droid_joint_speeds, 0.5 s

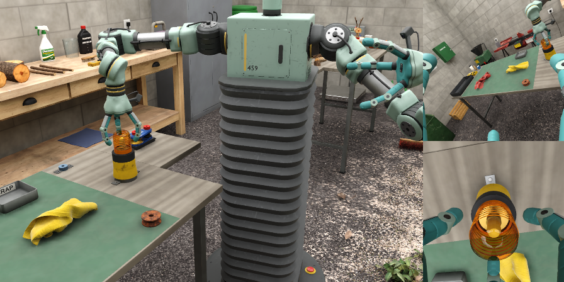R joints 74 82 -82 119 -127 101 147, 358 -430 153, 0 1 -100, 78 63 0, 83, tips 0 -50 147, 43 24 147, -42 25 146. L joints 35 45 17 99 -92 107 -165, 459 302 440, 28 -96 -7, -96 -28 -6, 142, tips 0 82 147, 71 -41 147, -71 -41 147. Torso joints 456. Base. Camera 1475 283 661, -87 -31 -38, -32 95 -2

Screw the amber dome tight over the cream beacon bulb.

[0.25, 0.27, 0.17, 0.27, -0.26, 0.45, -0.52, 0.12, 0.000, -0.025, 0.000, 0.020, 0.011, 0.000, -0.019, 0.013, 0.001, 0.00, 0.00, 0.00, 0.00, 0.00, 0.00, 0.00, 0.00, 0.000, 0.000, 0.000, 0.000, 0.000, 0.000, 0.000, 0.000, 0.000, 0.000, 0.000, 0.000, 0.000]
